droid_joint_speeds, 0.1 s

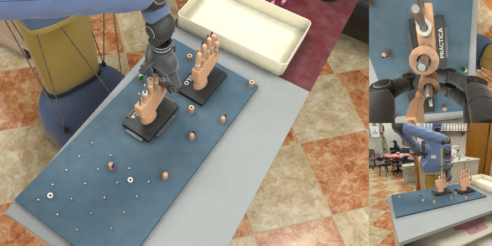R joints 119 19 -112 114 -65 21 -2, 650 31 133, -2 6 -100, -99 -12 1, 6, tips 0 -16 159, 15 10 160, -15 14 160. Torso joints 613. Camera 1225 -416 1101, -37 36 -85, 63 78 6

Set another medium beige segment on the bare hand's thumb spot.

[0.02, -0.02, -0.09, 0.02, 0.10, -0.03, 0.02, 0.99, 0.000, -0.012, 0.006, 0.000, 0.000, 0.000, 0.000, 0.016, 0.004, -0.001]
